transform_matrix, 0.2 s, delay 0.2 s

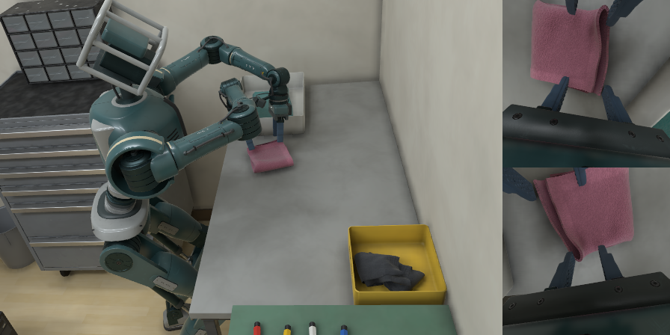R 360 139 857, 16 -21 -96, 3 -98 22, 40. L 464 160 858, -13 -21 -97, -6 98 -21, 56. Base. Camera 280 -1268 1769, 4 81 -58, 98 -14 -12
right matrix: 0.986 0.032 0.163 0.360 0.066 -0.975 -0.211 0.139 0.152 0.219 -0.964 0.857; gripper: 0.040
left matrix: -0.990 -0.056 -0.132 0.464 -0.027 0.977 -0.213 0.160 0.140 -0.207 -0.968 0.858; gripper: 0.056
base: 0.000 0.000 0.000

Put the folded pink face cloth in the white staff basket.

right matrix: 0.986 0.031 0.163 0.341 0.065 -0.975 -0.211 0.062 0.153 0.219 -0.964 0.908
left matrix: -0.990 -0.055 -0.132 0.476 -0.026 0.977 -0.211 0.143 0.141 -0.206 -0.968 0.885
